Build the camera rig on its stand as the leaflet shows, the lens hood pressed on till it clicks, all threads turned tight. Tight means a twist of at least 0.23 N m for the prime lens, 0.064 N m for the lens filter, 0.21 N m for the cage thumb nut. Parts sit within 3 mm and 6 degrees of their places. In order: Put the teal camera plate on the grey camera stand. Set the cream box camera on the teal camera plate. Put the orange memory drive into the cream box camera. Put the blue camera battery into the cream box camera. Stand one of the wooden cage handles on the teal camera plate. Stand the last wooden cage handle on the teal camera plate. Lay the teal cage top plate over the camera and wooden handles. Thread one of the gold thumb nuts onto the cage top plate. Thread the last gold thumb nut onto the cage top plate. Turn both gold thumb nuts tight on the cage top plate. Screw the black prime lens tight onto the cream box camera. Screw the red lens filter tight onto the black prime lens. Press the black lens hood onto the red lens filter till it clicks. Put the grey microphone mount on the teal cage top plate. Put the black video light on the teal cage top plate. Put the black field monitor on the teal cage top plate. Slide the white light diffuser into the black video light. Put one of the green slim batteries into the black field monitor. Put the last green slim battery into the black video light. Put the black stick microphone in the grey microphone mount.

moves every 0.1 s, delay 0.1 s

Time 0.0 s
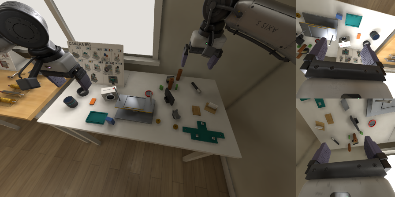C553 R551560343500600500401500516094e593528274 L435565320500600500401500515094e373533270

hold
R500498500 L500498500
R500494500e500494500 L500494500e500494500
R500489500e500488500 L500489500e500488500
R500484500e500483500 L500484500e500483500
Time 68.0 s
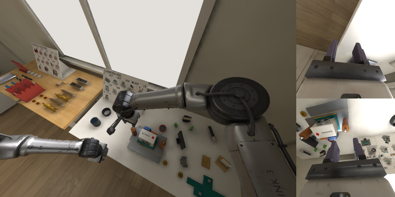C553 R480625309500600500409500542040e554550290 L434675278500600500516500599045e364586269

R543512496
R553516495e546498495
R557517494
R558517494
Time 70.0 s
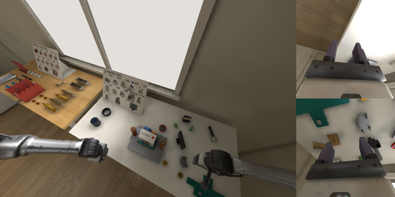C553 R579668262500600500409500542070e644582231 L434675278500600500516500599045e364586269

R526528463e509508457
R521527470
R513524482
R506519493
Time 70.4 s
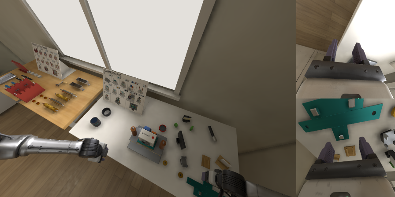C553 R591680245500600500409500542070e648585212 L434675278500600500516500599045e364586269

R501510499
R500503499
hold
R500500500
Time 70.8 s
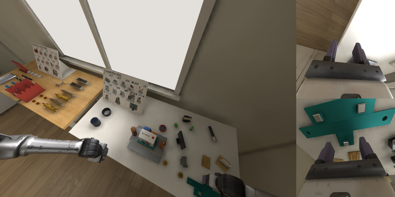C553 R592685243500600500409500542070e648587212 L434675278500600500516500599045e364586269

R500501501
R500509501
R500517501
R500520501e496514504
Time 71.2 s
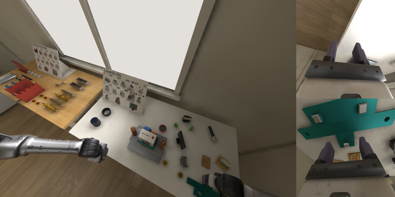C553 R592688243500600500409500542070e647588213 L434675278500600500516500599045e364586269

R500517500
R500510499
R500503500
hold
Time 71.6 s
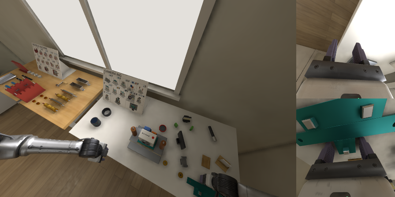C553 R592694243500600500409500542070e646593215 L434675278500600500516500599045e364586269

R500500500500500500460
R500500500500500500460
R500500500500500500460
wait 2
R500500500500500500460
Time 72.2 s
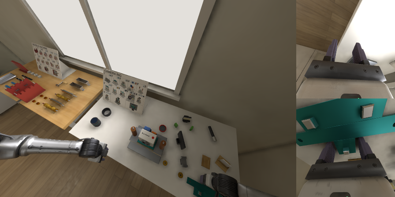C553 R592694243500600500409500542062e646593215 L434675278500600500516500599045e364586269

R500500500500500500460
R500500500500500500490
R500500500500500500490
R500500500500500500490
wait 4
R500486500
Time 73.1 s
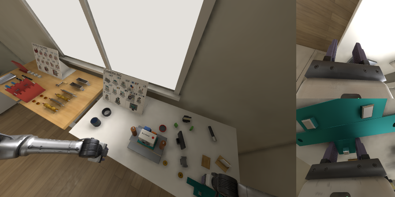C553 R592694243500600500409500542049e646593215 L434675278500600500516500599045e364586269

R500471500
R501457500
R500448500
R500446500
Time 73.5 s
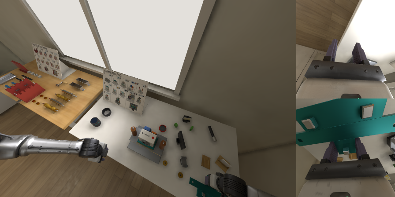C553 R592680243500600500409500542049e648587209 L434675278500600500516500599045e364586269

R500449500
R500459500
R500472500
R500486500
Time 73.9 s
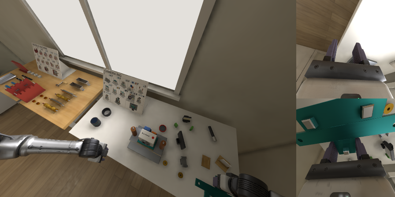C553 R592660243500600500409500542049e650578198 L434675278500600500516500599045e364586269

R499495500
hold
hold
R491497508
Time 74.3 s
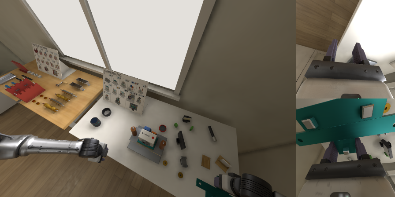C553 R592657243500600500409500542049e650577196 L434675278500600500516500599045e364586269

R480493518
R468489527e495508553
R459485531
R456483532
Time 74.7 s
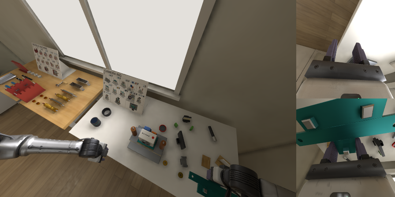C553 R582654252500600500409500542049e649580210 L434675278500600500516500599045e364586269

R455483532
R455484532
R455484533e469500562
R456483534e466497557
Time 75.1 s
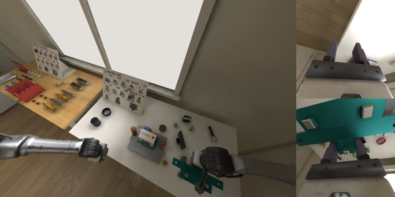C553 R562647266500600500409500542049e640583239 L434675278500600500516500599045e364586269

R456483533e463495552
R456484533
R456484533
R456483533
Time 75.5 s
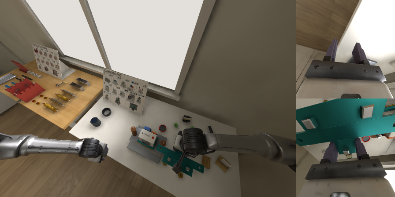C553 R542640281500600500409500542049e624581263 L434675278500600500516500599045e365586269

R455484534
R455485534
R456487533
R458492532
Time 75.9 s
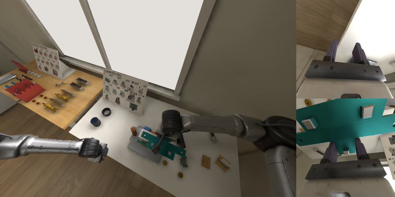C553 R522633295500600500409500542049e605579278 L434675278500600500516500599045e365586269

R462499529
R471507522
R481515514
R491519507
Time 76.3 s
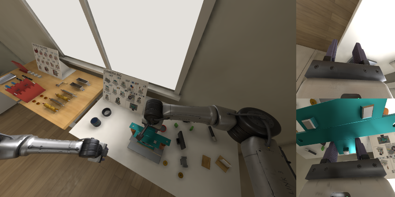C553 R507634306500600500409500542049e587580286 L434675278500600500516500599045e365586269

R498519503
R501512501
hold
hold
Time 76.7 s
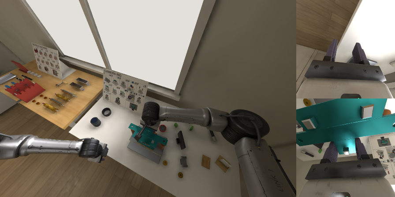C553 R506640308500600500409500542049e584584287 L434675278500600500516500599045e364586269

R500503500499500500500
R501508500
R500510500
R500508500
R500505500
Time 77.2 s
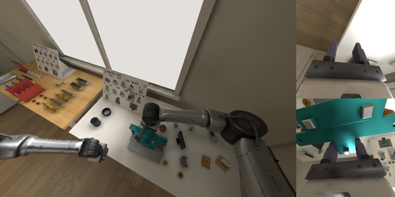C553 R506643308500600499409500542049e584586287 L434675278500600500516500599045e364586269

hold
hold
hold
R500507500
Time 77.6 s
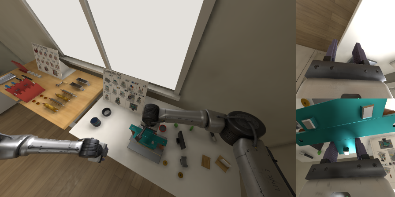C553 R506645308500600499409500542049e584586286 L434675278500600500516500599045e364586269

R500515500
R500512499
hold
hold
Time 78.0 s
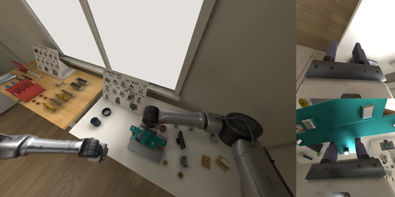C553 R506649308500600499409500542049e584589286 L434675278500600500516500599045e364586269

R500501500500500500510
R500501500500500500509
hold
hold
hold
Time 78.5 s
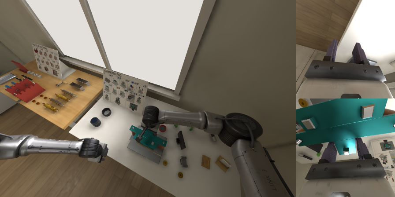C553 R506649308500600499409500542059e584589286 L434675278500600500516500599045e364586269

R500500500
R500494500 L507500499
R500483500e502486502 L520500495
R504475502 L536501492
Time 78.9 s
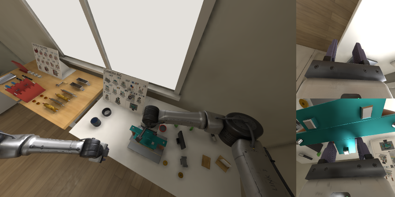C553 R506647308500600499409500542058e584588286 L436675278500600500516500599045e365586270

R510473505 L550501490
R521476508 L557501488
R535478513 L559501486e555525538
R545481518 L560501486
